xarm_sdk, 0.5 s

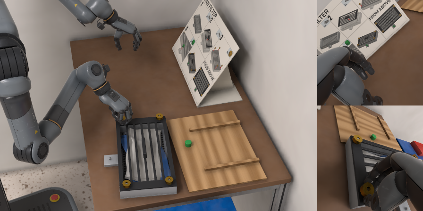R 417 -170 63, 1 1 -100, 58 -82 -1, 12, tips 12 32 122, 25 65 125, 6 57 123, -13 42 57. L 571 130 156, -1 2 -100, -95 32 2, 46, tips 17 -16 124, 26 -78 125, 6 -78 125, -15 -78 121. Base. Camera -22 -1447 1307, 32 68 -66, 90 -43 -1
right.set_servo_cartesian([417.2, -169.7, 62.9, -179.5, -0.7, 35.2])
right.set_gripper_position(110)
right.move_thumb(11.6, 32.0, 122.5)
right.move_index(25.1, 64.7, 124.8)
right.move_middle(5.6, 57.2, 122.9)
right.move_ring(-13.5, 42.1, 56.9)
left.set_servo_cartesian([571.1, 130.5, 155.5, 179.1, 0.8, -109.0])
left.set_gripper_position(404)
left.move_thumb(17.0, -15.9, 123.6)
left.move_index(26.4, -77.9, 124.8)
left.move_middle(5.6, -78.1, 124.8)
left.move_ring(-15.4, -78.4, 120.7)
base.move(0.0, 0.0, 0.0)

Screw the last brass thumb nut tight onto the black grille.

right.set_servo_cartesian([419.9, -168.6, 65.5, -179.7, -0.6, 12.1])
right.set_gripper_position(0)
right.move_thumb(21.5, 64.0, 108.5)
right.move_index(24.1, 47.7, 117.8)
right.move_middle(5.6, 45.5, 116.9)
right.move_ring(-13.5, 43.1, 55.9)
left.set_servo_cartesian([572.2, 130.3, 155.2, 179.1, 0.8, -109.0])
left.set_gripper_position(406)
left.move_thumb(16.9, -15.0, 123.8)
left.move_index(26.5, -78.1, 124.8)
left.move_middle(5.6, -78.6, 124.1)
left.move_ring(-15.2, -78.6, 120.7)
